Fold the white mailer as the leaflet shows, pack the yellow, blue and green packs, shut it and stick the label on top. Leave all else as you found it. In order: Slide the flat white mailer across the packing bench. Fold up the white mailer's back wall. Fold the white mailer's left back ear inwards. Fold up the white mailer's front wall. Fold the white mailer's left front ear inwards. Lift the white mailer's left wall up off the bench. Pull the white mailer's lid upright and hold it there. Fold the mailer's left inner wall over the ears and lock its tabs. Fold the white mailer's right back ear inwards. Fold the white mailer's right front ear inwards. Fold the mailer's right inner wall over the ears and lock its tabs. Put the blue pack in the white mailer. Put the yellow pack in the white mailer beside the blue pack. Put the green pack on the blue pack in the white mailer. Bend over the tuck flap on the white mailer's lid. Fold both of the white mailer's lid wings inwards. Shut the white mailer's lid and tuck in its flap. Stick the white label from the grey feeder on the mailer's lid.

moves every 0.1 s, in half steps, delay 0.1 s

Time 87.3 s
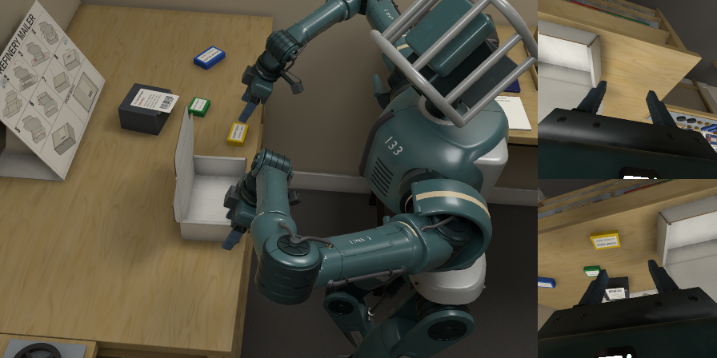C546 R493756568463593502494500400070e571702615 L487754460464593503494501400070e516686385

L497500497
hold
hold
hold
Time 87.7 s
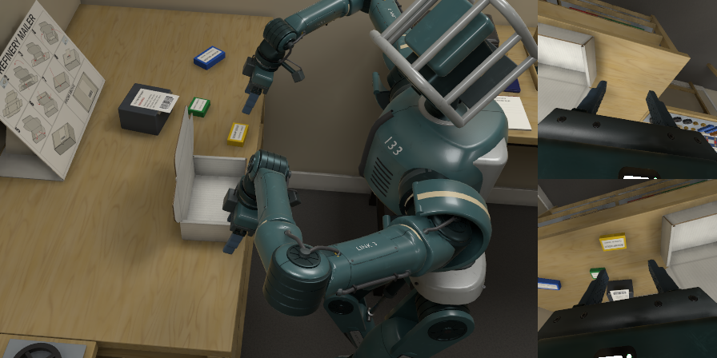C546 R493756569466594502494500400070e571701615 L487754459465594503494501400070e516686385

R502498501
L499502497
R503498499
hold
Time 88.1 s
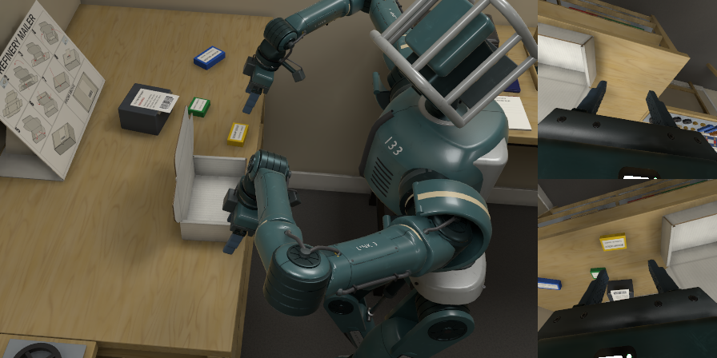C546 R494756569466594502494500400070e571701615 L487754458465594502494500400070e517686384

hold
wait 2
L500498500
hold
R500498500e500512500 Le502502501
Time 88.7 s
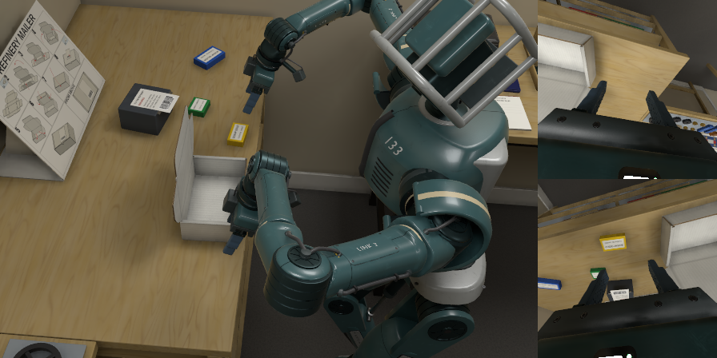C546 R494755569466594502494500400070e571701615 L487754458465594502494500400070e517686384

Re500518500 Le504508500
Re500520500 Le506512501
Re500520500 Le507514499
Re500524500 Le507516499
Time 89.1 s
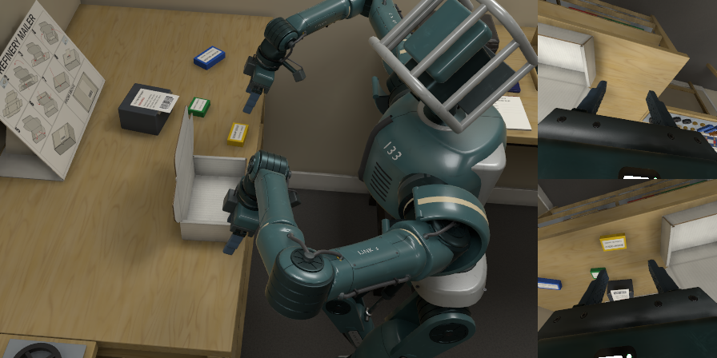C546 R494755569466594502494500400070e572705615 L487754458465594502494500400070e518688384

Re498526499 Le507520499
Re498528499 Le507522499
Re498528499 Le509522500
Re496530498 Le509524500
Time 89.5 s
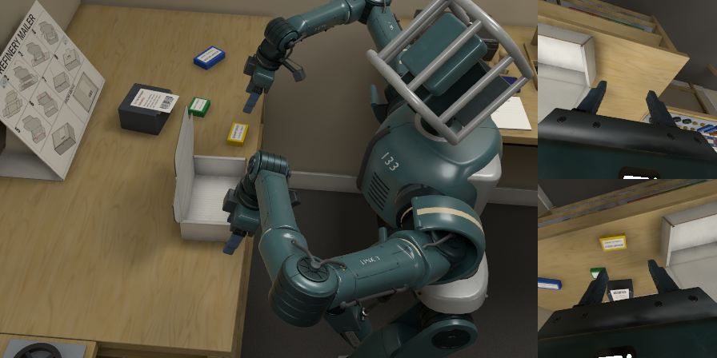C546 R494755569466594502494500400070e571711615 L487754458465594502494500400070e519692384

Re496530498 L500498500e509524500
Re496528498 Le508524501
Re496528498 Le508524501
Re495528498 Le508526501
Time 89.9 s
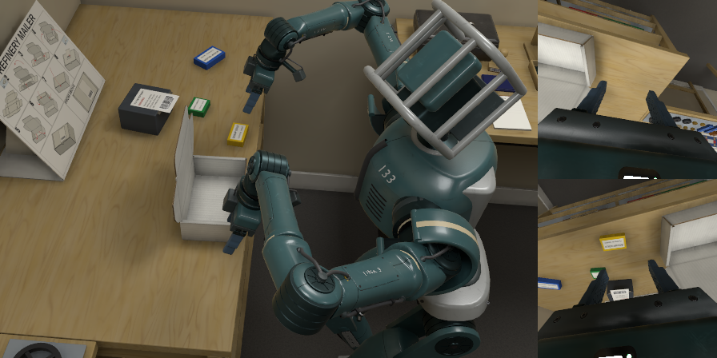C546 R494755569466594502494500400070e571716614 L487754458465594502494500400070e521696384

Re495528498 Le508526501
Re495528496 Le507526503
Re493528495 Le507526503
Re493528495 Le507526503
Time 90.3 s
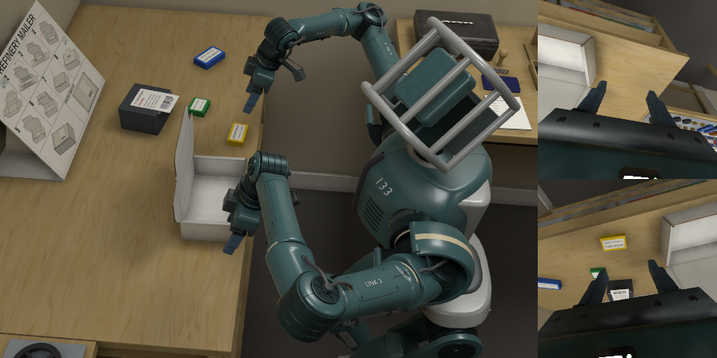C546 R494755569466594502494500400070e569723613 L487754458465594502494500400070e523703384

R502500501e493528495 Le507526503
Re493528495 L498502499e507526505
Re493526495 Le507526505
R500502500e492524494 Le507526505
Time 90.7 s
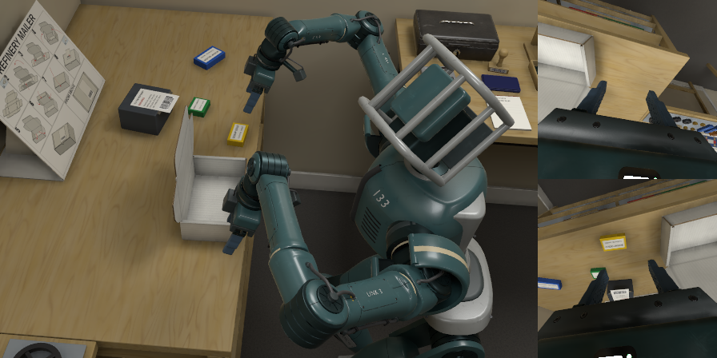C546 R494755569466594502494500400070e568729612 L487754458465594502494500400070e525709384

Re492524494 Le506526507
Re492522494 Le506524507
Re493518495 Le505520504
Re495512496 Le503514503
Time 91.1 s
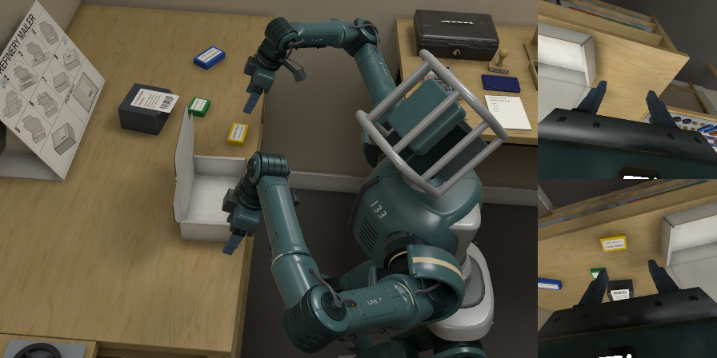C546 R494755569466594502494500400070e567734611 L487754458465594502494500400070e526714385

Re497508497 L500502500e503510503
R500502500 Le501508503
hold
hold
